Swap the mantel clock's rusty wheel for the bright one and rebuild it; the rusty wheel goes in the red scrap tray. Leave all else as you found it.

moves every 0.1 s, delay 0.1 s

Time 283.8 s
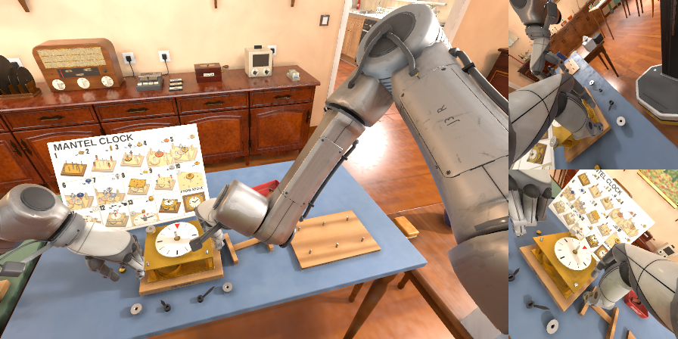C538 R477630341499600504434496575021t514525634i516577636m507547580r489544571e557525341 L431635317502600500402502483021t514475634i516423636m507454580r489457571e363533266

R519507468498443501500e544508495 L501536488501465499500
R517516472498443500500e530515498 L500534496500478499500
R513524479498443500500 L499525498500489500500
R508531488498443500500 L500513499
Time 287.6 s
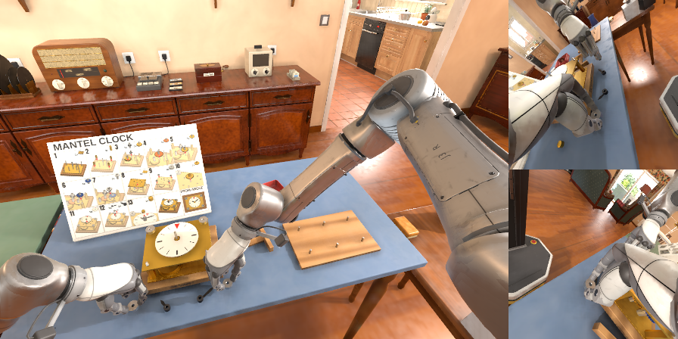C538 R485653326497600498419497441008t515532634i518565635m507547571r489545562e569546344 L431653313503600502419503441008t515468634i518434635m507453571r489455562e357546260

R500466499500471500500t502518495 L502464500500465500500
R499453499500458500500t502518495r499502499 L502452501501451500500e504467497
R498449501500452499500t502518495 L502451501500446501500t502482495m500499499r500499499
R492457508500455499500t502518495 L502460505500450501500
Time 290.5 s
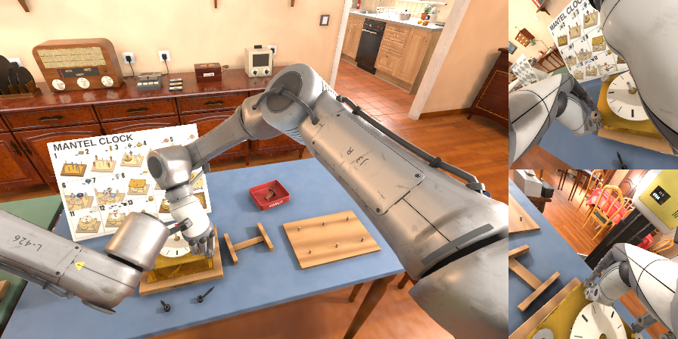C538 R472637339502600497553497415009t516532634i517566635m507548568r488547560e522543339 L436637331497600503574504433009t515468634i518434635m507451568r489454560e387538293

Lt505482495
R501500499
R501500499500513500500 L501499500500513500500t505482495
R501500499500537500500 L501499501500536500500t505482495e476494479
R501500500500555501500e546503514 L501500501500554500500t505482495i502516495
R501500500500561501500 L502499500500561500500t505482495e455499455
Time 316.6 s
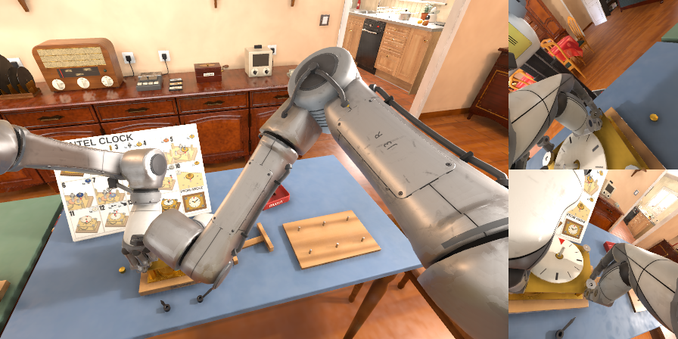C538 R472637340501600503516496599011t515531634i517568635m507548568r489546560e534537341 L437637331500600497489503599011t516468634i517430636m507451567r489454560e401539302

R502494498500439500500t500499499i500503500e560488505 L500494499500439499500t499503500i500498500
R502497499499438501500t500497500i500503500e561493502 L499497499501438499500t499506500i500494500m500502503r500501503
R502498499499438501500t499496500i499504500m500499505r500498504 L499498499501438499500t499505500m500502506r500502506
R502499499499437501500t499497501i499503501m500498508r500499506e544498498 L500498498501437499500m500501506r500502508
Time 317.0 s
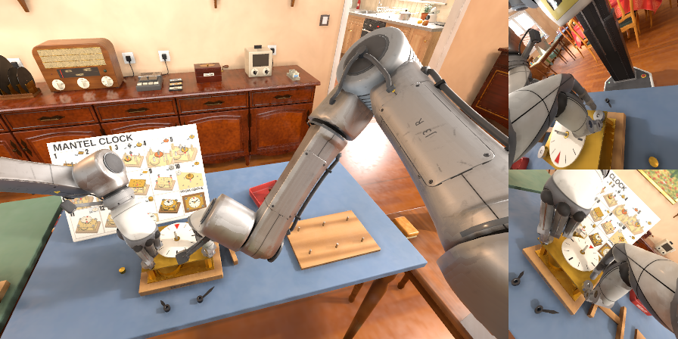C538 R471636340499600503437497578014t515529633i517571635m507548568r489546560e554531342 L437636331501600498418502557015t515471634i517428635m507452568r489454561e382538290

R502499499499438501500i500503501m500498508r500500507 L500498498501438499500m500500507r500502507
R502499500499438501500m499500503r500499506 L500498498501438499500m499500507r500501505
R502499500498438501500i500501500m499500502r500499505 L500498499502438499500
R502499500498438500500m500500502 L501498499502438499500
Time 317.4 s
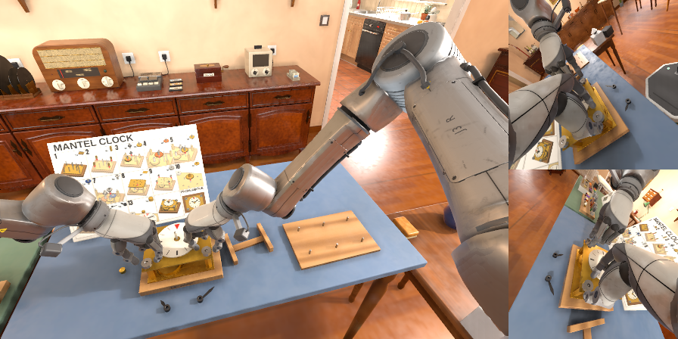C538 R472636340497600502400497500018t515526634i517575636m507546576r489545568e565530342 L437636331502600500404501473019t515474634i517425635m507453577r489457570e369533275

R502499500498438500500e465516505 L502498499502438499500i499500500r500500501
R501499500499438499500m500500502 L501498499502438499500m500500501e502509505
R501499500499438499500m500501502r500499501 L500499499501438501500e499530510
R499500499499438499500 L498503496500438502500
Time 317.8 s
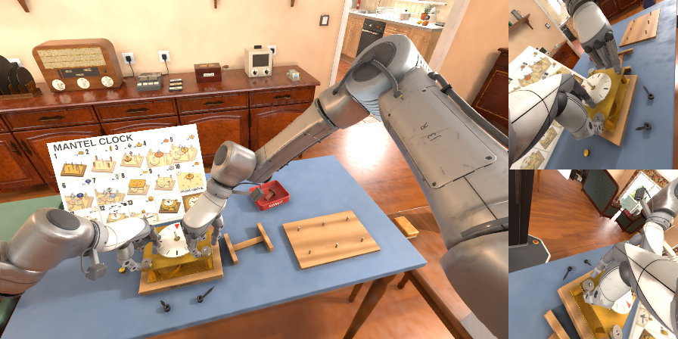C538 R472636340497600499436497423018t515526634i516576636m507546578r489544571e553535343 L438635332503600503460504408019t515474634i516425635m506453580r489457571e368529272

R499502499500439498500 L500504496500439502500e529524541
R500505499500438498500 L502505498501439502500e540517548
R501506499500442498500e446517487 L503505499501443502500e543518544
R500504498500463498500e468515491 L503504498500463503500e530512529
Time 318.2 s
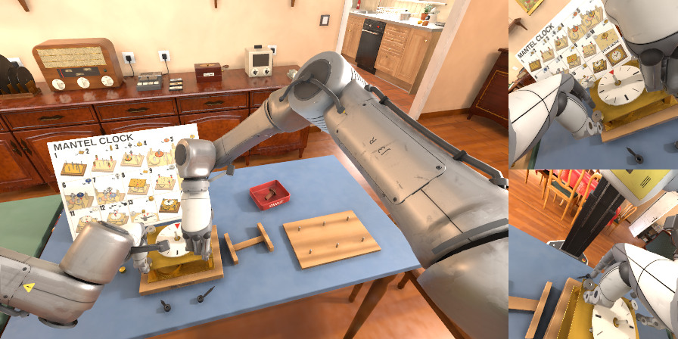C538 R472637340499600497519497402019t515526634i516576636m507547580r489543572e530540341 L437637332501600503545502411019t515474634i516424635m507453580r489457571e377540285

R500500498
L502498498500497502500
hold
R501500499
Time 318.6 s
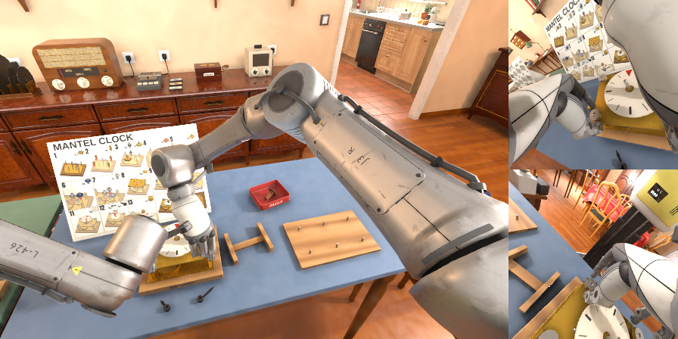C538 R472637339501600497549497413018t515526634i516576636m507547580r489543572e522543339 L437638331498600502572503430019t515474634i516424635m507453580r489457571e384542292

L500500500
hold
R502499499500499500500
hold
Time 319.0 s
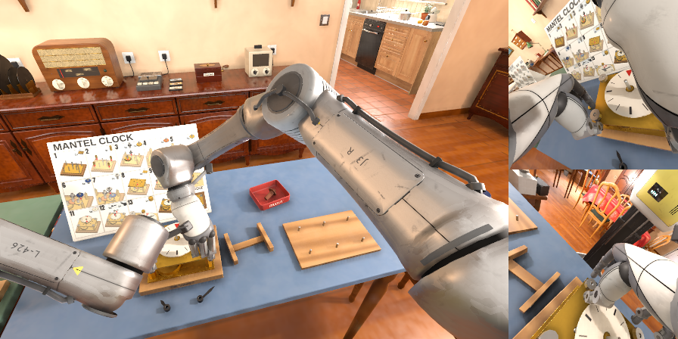C538 R472638339502600497549496413018t515526634i516576636m507547580r489543572e522543339 L437638331497600502572504430019t515474634i516424635m506453580r489457571e384542292

hold
hold
Rt501504500i500496500 Lt500498500i500504500
Rt501506500i500494500 Lt501494501i500505500
Lt501491501i500505500
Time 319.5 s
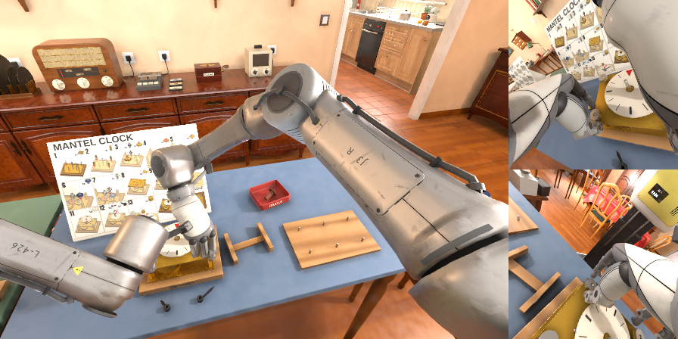C538 R472638339502600497550496413016t515528634i516574636m507547580r489543572e522543339 L437638331497600502572504430017t515473634i516426636m507453580r489457571e384542292

Rt501505500i500494500 Lt500496500i500506500
Rt500501499i500497499 Lt500496500i500505500
Rt501506498i501493498m500500499r500501498 Lt500496499i500504499
Rt501513496i502488496m500500497r500500497 Lt501489497i501509497m500500497r500500497
R501499499500504500500t501517495i502485495m500500496r500500497 L501499499500504500500t501483495i502514495
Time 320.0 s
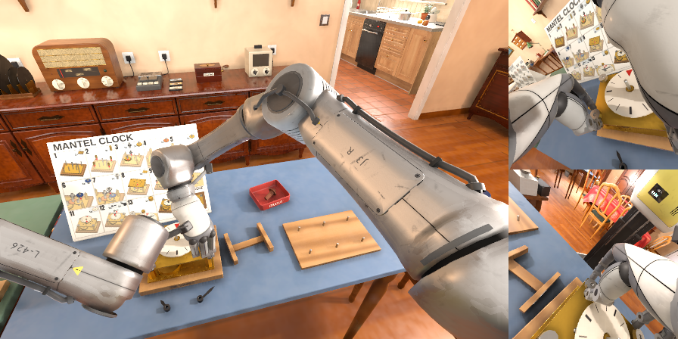C538 R472638339502600497550496413009t515532634i517568635m507547580r489543571e522543339 L437638331497600502572504430009t515468635i516431636m507453580r489457571e384542292

R501499499500524500500t501516495r500500497 L501499500500523500500t501483494i502515495m500500496r500500497
R502499499501546501500t501516495i502485495m500500497r500500497 L501499500500545500500t502482494i503516495m500500497r500500497e468491471
R502499500500558501500t501516495m500500497r500500497 L501498499500558500500t502482494m500500497r500500497e461487460
R502499500500561501500t501516495m500500497r500500497 L501498499500562499500t502482494m500500497r500500497e463487456
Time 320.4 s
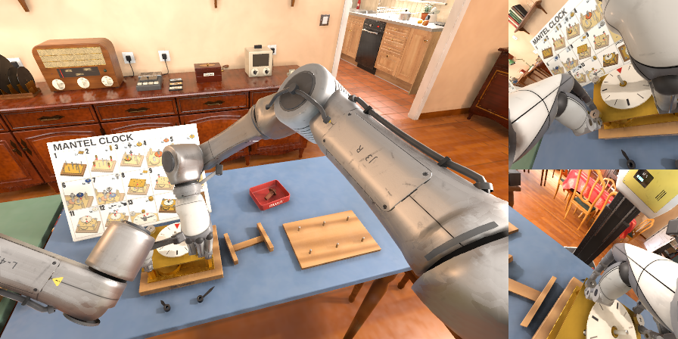C538 R472638339501600497520497402007t516533634i517567635m507547575r489544567e530543341 L437638331498600502547503412008t516467634i517433635m507453576r489457568e378541286

R502499500500562501500t501516495m500500497r500501497 L500499500500562499500t502481494m500500497r500500497e468487459
R502499500500561502500t501515495m500500497r500501497 L500498499501561499500t502482494m500500497r500499497
R502499500500561502500t501515495m500500497r500501497 L501498500500562499500t502482494i502514495m500500497r500499497
R502499500500561502500t501515495m500500497 L501499500500562498500t502481494m500500497
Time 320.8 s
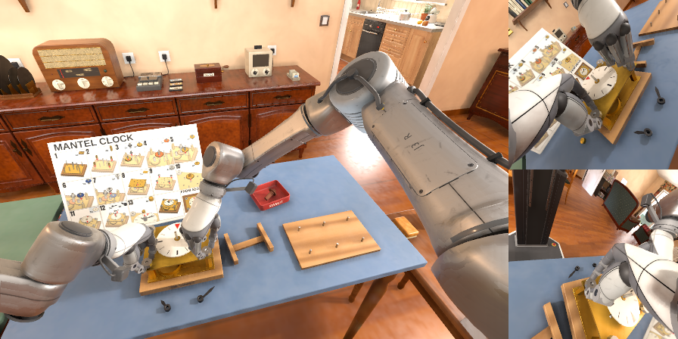C538 R472638340499600498438498421007t516534634i517567635m507547572r489544563e553540344 L437638332500600503463503407008t516467634i517433635m507453572r489456564e366536272

R502499500500562502500t501515496m500501498r500501498 L501498500499562498500t502482494m500500497r500499498
R501499500500562502500t501515496 L500498500499561499500t502481495m500499498e519500525
R501499500501561501500t501515496m499501499r500502499 L501498501499561500500t502481495m500499498r500499499
R501498500501560501500t501516495 L501498500499561500500t502481495m500499499r499498499e528517537
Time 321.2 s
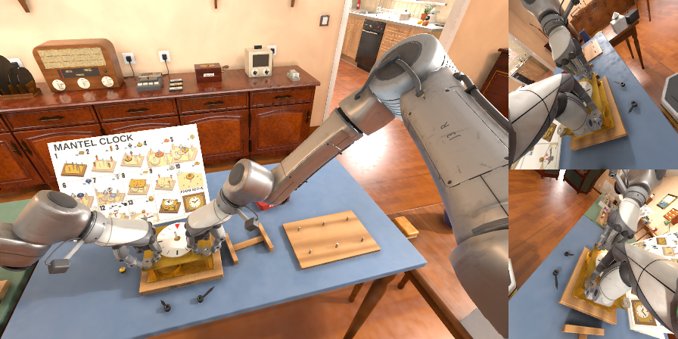C538 R472638339497600499400497498008t516533634i517567635m507548569r489545561e565533343 L437638331503600502405503470008t516467634i517434635m507453569r489455561e369532275

R501499500501561501500t501516495e477506503 L501498501499561500500t502482494
R502499500502561500500t501516495 L501499501499561500500t502481494
R503499500502561499500t501517495i502487496 L503498501499561501500t502482494e543517539
R502499499502561499500t501517495 L503499500499561501500t502483495i502516495
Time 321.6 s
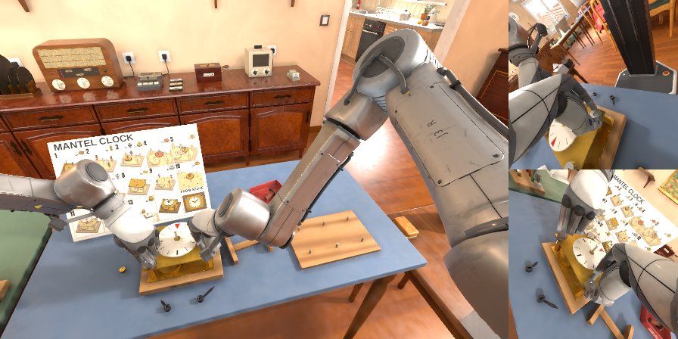C538 R472638340496600501433497574008t516533634i517567635m507548568r489547560e556533343 L437638331504600500415503553008t516466634i517432635m507452568r488453560e382537289

R501499499501561498500t501517495e445513496 L503499500499561502500t502483495
R502499499501557498500t501517495 L503499500499557502500t502483495
R502499499502537498500t501517495e467508495 L503499499499537502500t502483495
Rt501517495 Lt502484495
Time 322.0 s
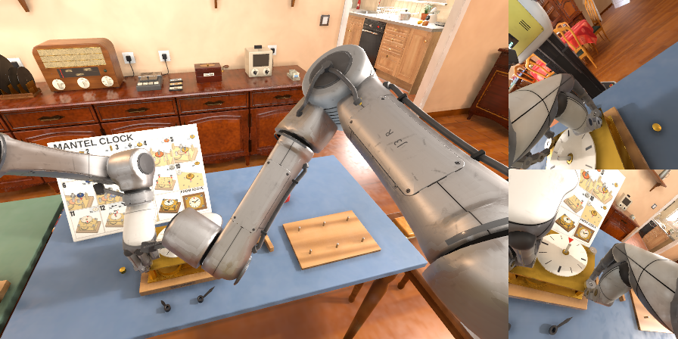C538 R472638340499600502513498599008t516533634i517567635m507548568r489547560e536538342 L437638331501600498484503599008t516465634i516432635m507452568r488453560e399540301

Rt501516495 L502499499499503501500t502484495
R502499499t501517495 Lt502483495
R502499499500500500500t501517495 Lt502483495
Rt501513497i502489497 Lt501488496i502513496
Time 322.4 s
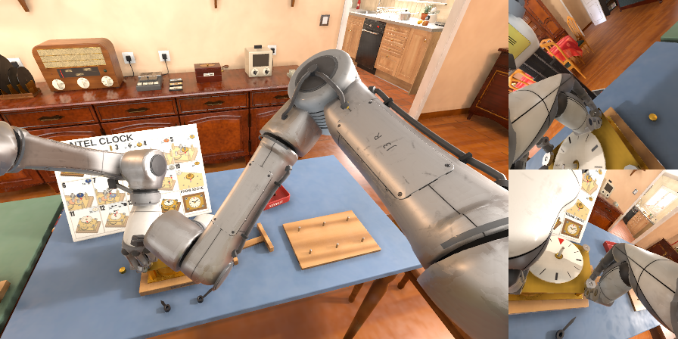C538 R472638339501600504525496597008t516533634i517567635m507548568r489547560e532539341 L437638331500600497497503600008t516465634i516432635m507452568r488453560e402539302

R502499499500502500500t500504499i500496499 L502499499500502500500t500496499i500504499
R502498500500499500500t500499500i499500500 L502498499500499500500t500501500i500499500
R502496500500478500500i500501500 L502496499500479500500
R502493500500455500500t500499500e535486504 L502493499500455500500t500501500i500499500
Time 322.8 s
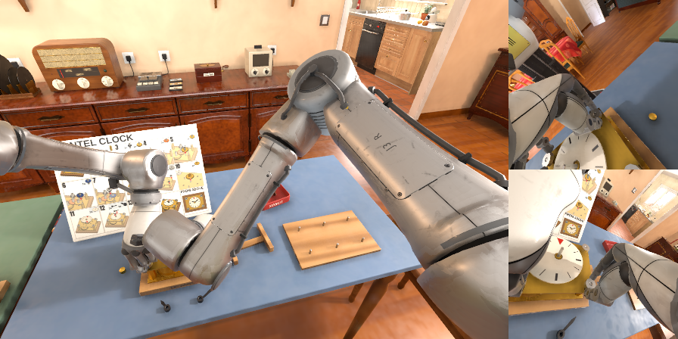C538 R472638339501600503525496597010t515532634i517568635m507548568r489547560e533539341 L437638331500600497497503600009t516466634i516430635m507452568r488453560e402539302

R502493499500442500500i500501500e549483504 L500493498500442500500
R501494499500439500500t500499500i500503500e556487503 L499494498501439499500t500502500i500498500
R501496498500439501500t499496500i499506500m500499503r500499503e558493501 L499496498501439499500t499507500i500495500m500501503r500501503
R502497499499439501500m500500505r500497506e554496499 L499497499501439499500t499507500m500500505r501503507
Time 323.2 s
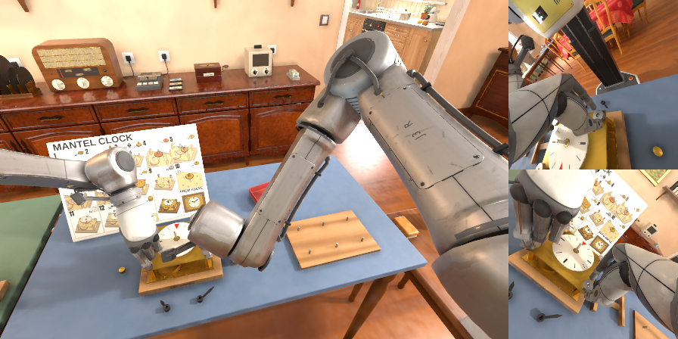C538 R472636340500600504455497589012t515530634i517569635m507548568r489547560e549532342 L437636331501600498431502573012t515468634i516429635m507452568r488453560e386539293

R502499499499439501500m500497506r500497507 L500499499501439499500t499505500m500500506r501503507
R502499500499439501500i500502500m500499507r500498507 L500499499501439498500t500501500m500500507r501502507
R502499500499439501500m500501505r500499505 L500499498501439498500m500500503
R502498500499438501500m500501504 L500498498502438499500m500500502r500500503
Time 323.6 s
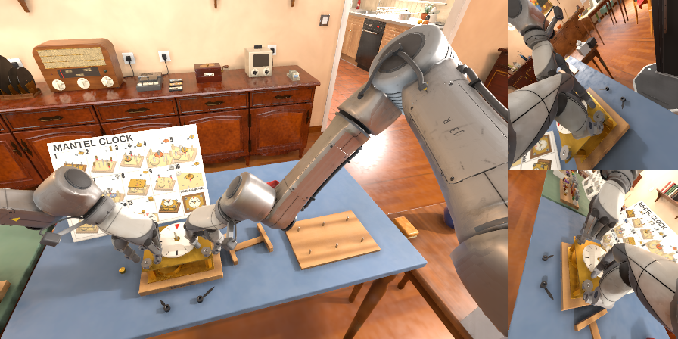C538 R471636339498600502403497524018t515526634i516575635m507546574r489544568e565531342 L437636332502600499400502495020t514474634i516424635m507452574r489456568e370536277

R502498500499439501500r500500502e480512504 L500498498502439500500m500500502
R502499500499439500500m500500502 L501497499502439499500e505487500
R502500500499439499500m500500502 L502498500502439499500m500500502r500500501e500508504
R500499500499439499500 L500499499501439501500m500500502e500527511
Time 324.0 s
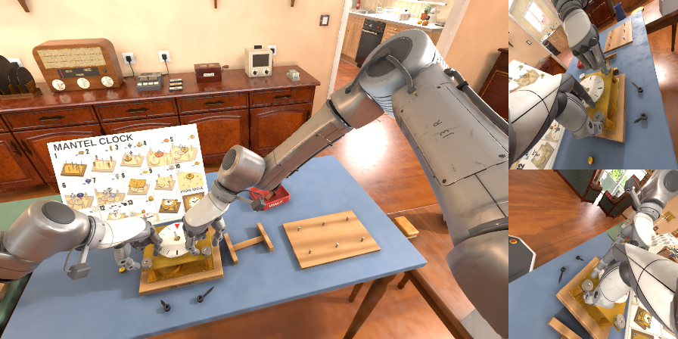C538 R472635340496600499419497441019t515526634i516576635m507547578r489543571e559533343 L437635332503600502440503420020t515474634i516424635m507453577r489456571e368528272

R500501499499439498500 L498502496500439502500
R500503499500439498500 L499504496500439502500m500500502e528523540
R501505499500439498500 L501505498500439502500e539518547
R501506499500443498500e447518488 L503505499500443502500e543517544
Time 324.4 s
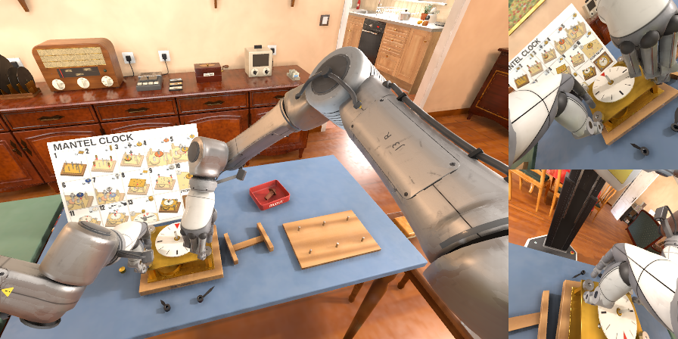C538 R472636340498600497492497400019t514526634i516576635m507546580r489543571e537539342 L437636332501600503523502403019t515474634i516424635m507453579r490456571e373538280

R501504499500463498500e468516492 L503504498500464503500e531512529
L502501498500485503500
hold
hold
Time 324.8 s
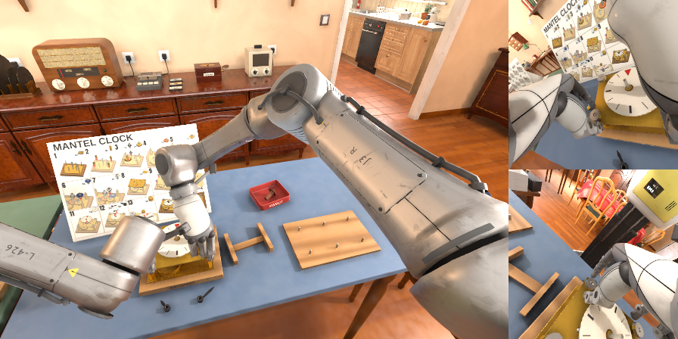C538 R472638340501600496544496410019t515526634i516576635m507546580r489543571e524543339 L437638331498600502570503429019t515474634i516424635m507453580r490456571e383542291

Rt500502500i499499500 Lt501498500i500502500
R501499499t501505500i500495500 Lt501495500i500505500
Lt501495500
R501499499500499500500t501505500i500495500 Lt501495500i500505500
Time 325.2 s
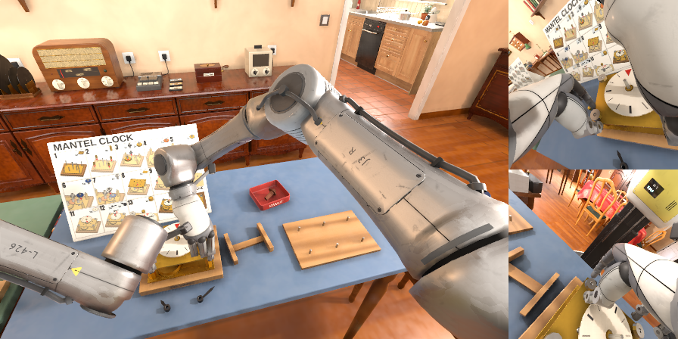C538 R472638340502600497544496410017t515528634i516575635m507546580r489543571e523543339 L437638331497600502570503429017t515472634i517426636m507453580r490456571e384542292

Rt501504500i500495500 Lt501496500i500505500
Ri500495500 Lt500500499i500501500
Rt500502499i500497499 Lt500495498i500505498m500500499r500500499
R501499499500504500500t500508497i501491497m500501498r500500498 L501499499500504500500t501489496i502511496m500500496r500500497
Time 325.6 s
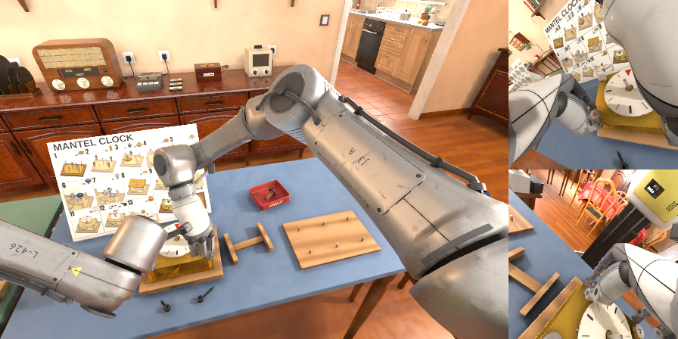C538 R472638340502600497545496411010t516532634i516570636m507546580r489543571e523543339 L437638331497600502570503429010t515468634i517431636m507453580r490456571e384542292

R502500499500523501500t501514496i502485495m500500496r500500497 L501499500500524500500t501484496i502516495
R502500499501545501500t501515496i502484495r500500497 L501499500500545500500t501485496m500500497r500500497e469492471
R502499499500557501500t501515495m500500497r500500497 L500498499501557499500t501485496m500500497r500500497e463487460
R502499500500559501500t501515495m500500497r500500497 L501499499500560499500t501484495i502513496m500500497r500500497
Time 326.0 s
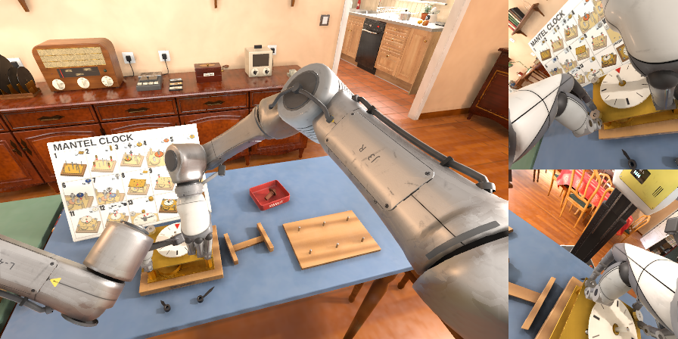C538 R472638340501600497515497401007t516534634i516568635m507547576r489543569e531543341 L437638331498600502544503410008t516467634i517433635m507453576r490456568e378541286

R502499500500559501500t501516495m500500497r500500497 L500499499500561499500t501484495m500500497r500500497e471489461
R502499500500559502500t501515495m500500497r500500497 L500499499500561499500t501484495m500500497r500500497
R502499500500560502500t501515495m500500497r500501497 L500499500500561499500t501484495m500500497r500499497
R502499500500560502500t501515495m500500497r500501497 L500498500500560498500t501484496m500500497r500499497
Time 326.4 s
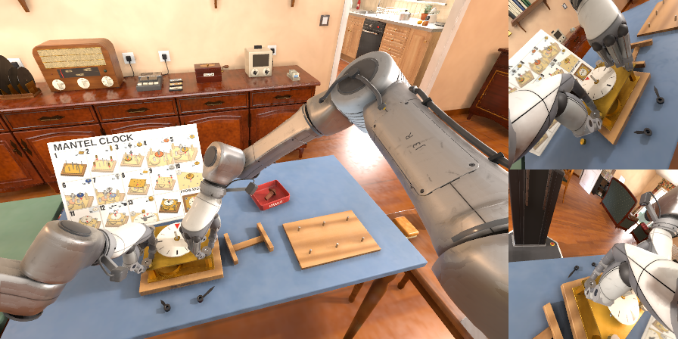C538 R472638340499600498436498423007t516534633i516568635m507547573r489543565e554539344 L437638332500600503461502408008t516467634i517433635m507452573r490456564e367535272

R501499500500560502500t501515496m500500497r500501497 L500499500499560498500t501484496m500500497
R501499500500559502500t501515496m500501497r500501498 L500499500499560499500t501483495m500500497r500499498e519502526
R501499500501559501500t501515495 L500499501499560500500t501484495m500499498
R501499500501559501500t501516495r500502499 L500499501499560500500t501484495r499498499e527517536
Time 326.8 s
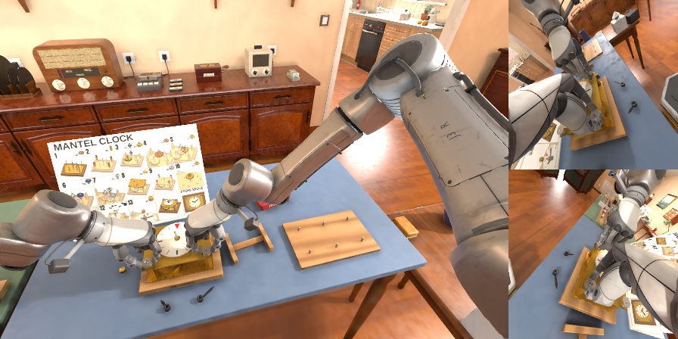C538 R472638340497600499400497497008t516533634i517568635m507547569r489545561e565533343 L437638331503600502405503470009t516468634i517434635m507452569r490455561e369532275

R500499500501559501500t501516495m500501499e476503502 L501499501499561500500t501484495
R501499500501559500500t501517495e471516504 L501499501499560501500t501484495
R502499500501559499500t501517495i502488496 L502498501499560501500t501485495e542518539
R501499499502559499500t501517495 L502499501499560501500t501485495
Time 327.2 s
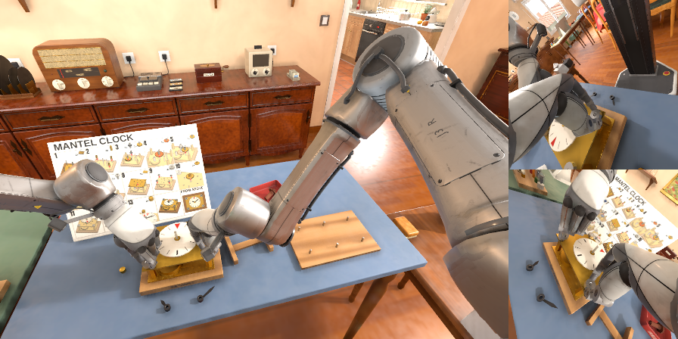C538 R472638340497600501432497573009t516532634i517566635m507549568r489547560e557533343 L437638331503600500415503552009t516467634i516432635m507451568r489453560e382537289

R500499498502559499500t501517495i502487496e444512496 L502499500499560501500t501485496
R499499498502555499500t502518495 L503499500499556502500t501486496i503516495
R499499498502536498500t502519494 L503498500499537502500t501486496
R500499498501515498500t502518495i502489497 L501499499499515502500t500488497i502514496
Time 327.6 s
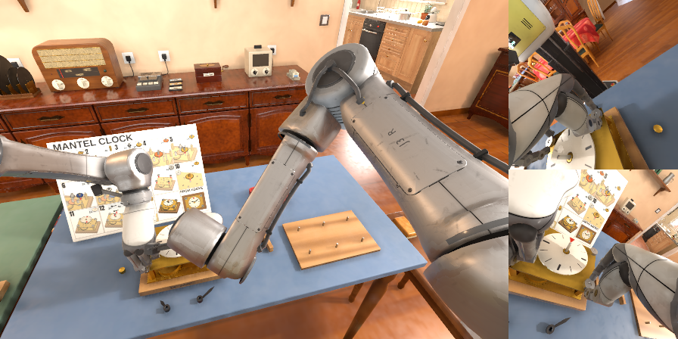C538 R472638340499600503507497600009t515532634i517566634m507549567r489547560e537538342 L437638331502600498482503598009t516466634i516431635m507451568r489453560e398540300

Rt502517495 Lt500488496i502514495
Rt502518495i501488496 Lt500487496
Rt502518495 Lt501486496i503515495
Rt502518495 Lt500486496
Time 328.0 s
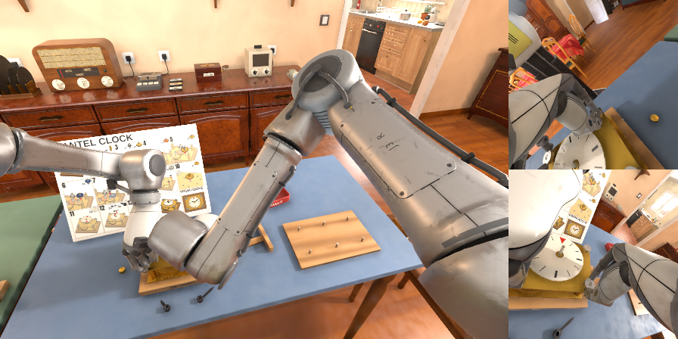C538 R472638339501600504520496598009t516532634i518567635m507549567r489547560e534539342 L437638331500600497495503600009t516466634i516432635m507451568r489453560e401540302

R499499500t502517495 Lt500486496
Lt500486496
Lt500486496
R499499500 Lt500486496
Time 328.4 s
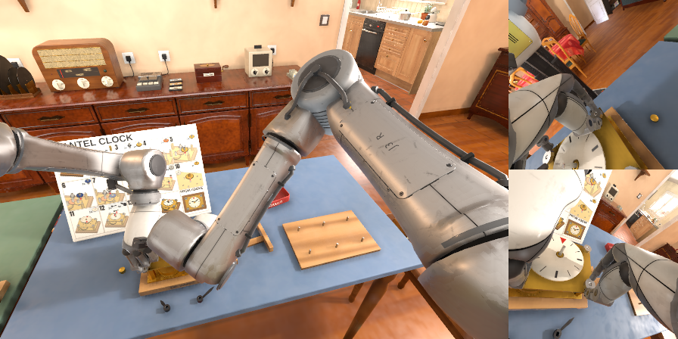C538 R472638340501600504519496598009t516532634i517566635m507549567r489547560e533539341 L437638331500600497494503600008t516466634i517432635m507451568r489453560e401540302

Lt500486496
Lt500486496
Rt501509498i501494498 Lt500493498i501508498
Rt500500499i500499500 L500499499500501500500t500499500i500501500
Rt500499500i500501500 Lt500501500i500499500
hold
R500499499t500501500i500501500 L501499499t500501500i500499500
Rt500500499i500501500 Lt500501500
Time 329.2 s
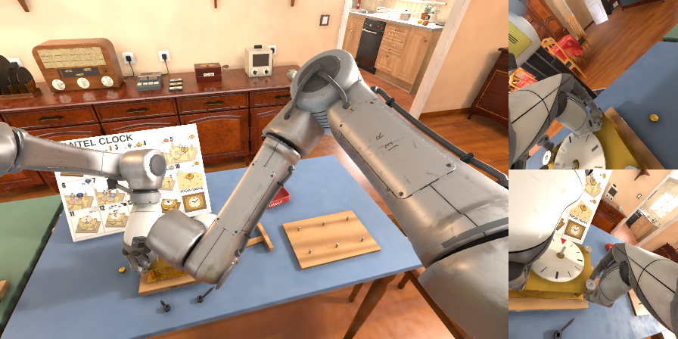C538 R472638340501600504520496598013t515529634i517568635m507549567r489547560e533539341 L437638331500600496495504600011t516468634i517430635m507451568r489453560e402540302

R501497499t500496500i500505500m500500501 L501497499t499505500i500495500m500500501
R501495499t499494500i500507500m500500502r500498505 L500495499t499506500i500494500m500501506r500502505
R501491499t499495500m500498508r500497507 L500491499m500502508r500501505
R500486499t500498500i500504500m500498509r500497507e501488498 L501486499i499498500m499502508r500501506
R504483503500492500500i499502500m500498508r500499506 L497483500500492500500t500501500m499500506r501501506
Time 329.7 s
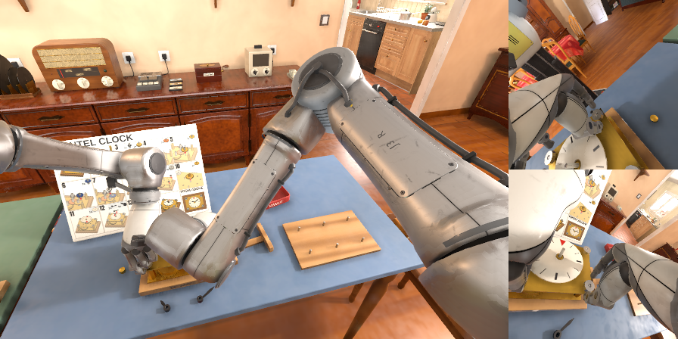C538 R472636340501600504520496598020t514525634i517574635m507548570r489545565e534538341 L437636331500600497495503600019t515473634i517424635m507453573r489455564e401538302

R512481509500478500500m500500505 L490483502500478500500t500501500
R520483516500465500500r500500503e559481504 L484486504500464500500r500501504
R524485520500456500500e574483501 L481489505500456500500m500500502r500501502
R525488521499451500500m499500501e582487496 L480491505501452500500
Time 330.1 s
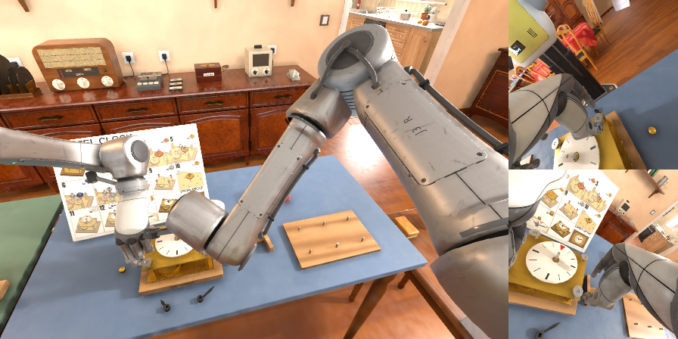C538 R476629343500600504492496600021t514524634i516577635m507547579r489543571e546530342 L433630333501600497468503595020t514474634i516423635m507453579r489456570e394536297

R526489521499449500500e582490490 L480492504501450500500
R526488521499450501500e571489484 L480492504501450499500
R526488521500450501500e553487483 L479493504501450499500e465494463
R520490517500461501500e531488487 L479493504501450499500e468492462
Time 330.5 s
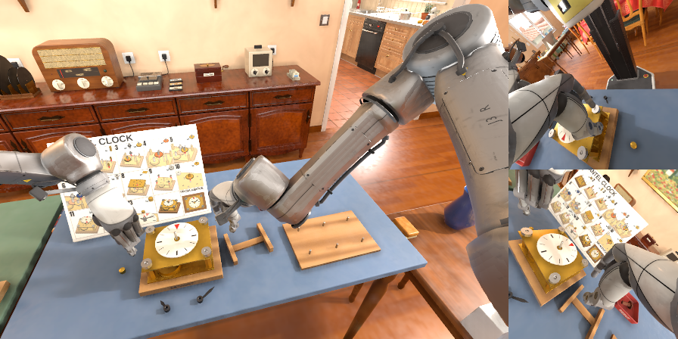C538 R485625352499600503429497571021t514524634i516577635m506547580r489543571e576524338 L425627335502600498414502552020t514475634i516423635m507453580r489457571e377534284

R511494509499480501500e513494494 L479492505501450499500e471491461
R504499502499494501500e503500499 L479493505501450499500e475490461
L479492504501450499500
L484493503501461500500
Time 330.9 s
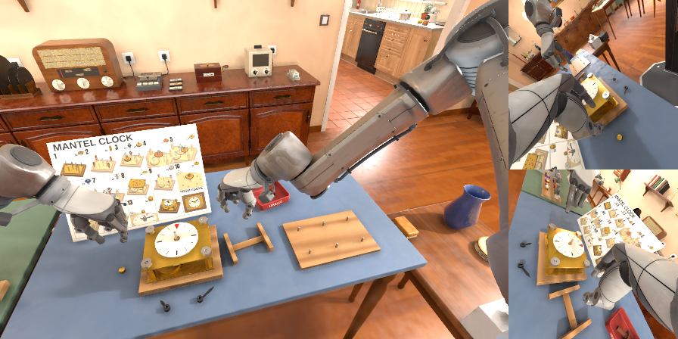C538 R490622357497600502409497541021t514524634i516577635m506547580r489543571e585520334 L417624338503600500402503483020t514475634i516423635m507453580r489457571e366529268

L493496501501479500500
R501499500
hold
L500499499
